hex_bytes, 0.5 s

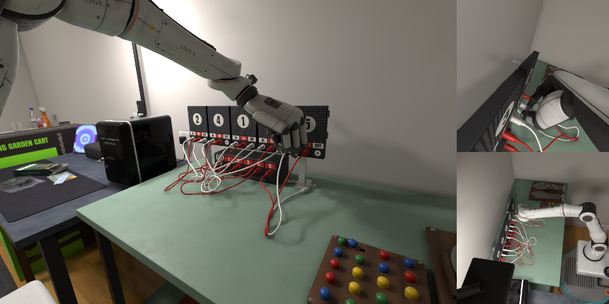R 170 190 610, 23 95 22, 81 -6 -58, 0, tips 32 48 177, 28 75 177, 8 62 105, -14 57 94, -30 55 84. Base. Camera 1097, -2 28 96, 100 6 0

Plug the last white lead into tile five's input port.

80580B7FE80181B802FFF80E8067FE8087B47FA800800800800800800800800800800800800
